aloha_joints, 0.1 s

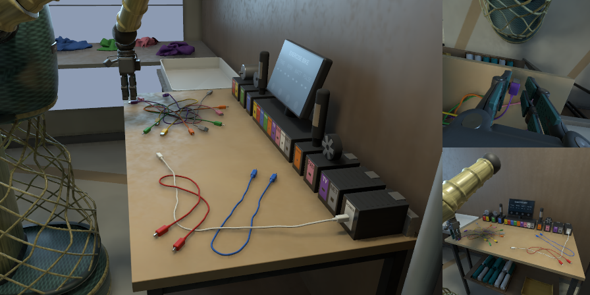R joints 118 4 56 129 -85 -49 -65, 422 116 41, 0 0 -100, 2 100 0, 30. Torso joints 660. Base. Camera 564 -1401 523, 13 89 -43, 99 -13 2
[2.064, 0.073, 0.975, 2.257, -1.478, -0.852, -1.127, 0.27, 0.660, 0.000, 0.000, 0.000]

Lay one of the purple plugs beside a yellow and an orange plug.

[2.048, 0.056, 0.954, 2.253, -1.512, -0.834, -1.095, 0.27, 0.660, 0.000, 0.000, 0.000]
